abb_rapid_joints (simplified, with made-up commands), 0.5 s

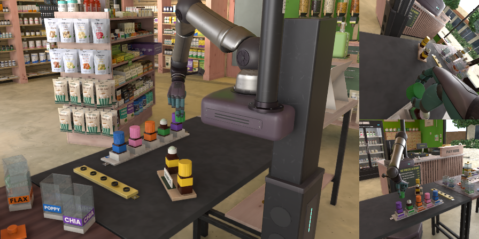R joints 13 68 -23 68 -144 -86 9, 500 -171 148, 1 0 -100, -59 81 -1, 36, tips 15 21 124, 23 72 125, 6 72 125, -10 41 56, -22 41 51. Torso joints 832. Base. Camera -442 946 582, 62 -73 -30, -76 -65 0
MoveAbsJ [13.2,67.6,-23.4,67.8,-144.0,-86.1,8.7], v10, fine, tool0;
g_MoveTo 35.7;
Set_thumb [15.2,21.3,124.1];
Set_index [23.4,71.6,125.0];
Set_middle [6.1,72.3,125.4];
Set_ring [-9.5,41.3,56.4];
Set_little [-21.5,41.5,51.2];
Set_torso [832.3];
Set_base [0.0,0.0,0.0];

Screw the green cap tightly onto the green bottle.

MoveAbsJ [-1.1,80.9,-39.9,43.3,-150.0,-100.3,-21.7], v200, fine, tool0;
g_MoveTo 21.0;
Set_thumb [15.3,32.1,122.1];
Set_index [23.3,66.5,124.3];
Set_middle [5.9,65.9,123.2];
Set_ring [-10.5,43.3,55.4];
Set_little [-21.2,41.5,51.1];
Set_torso [833.1];
Set_base [-0.2,0.0,0.0];
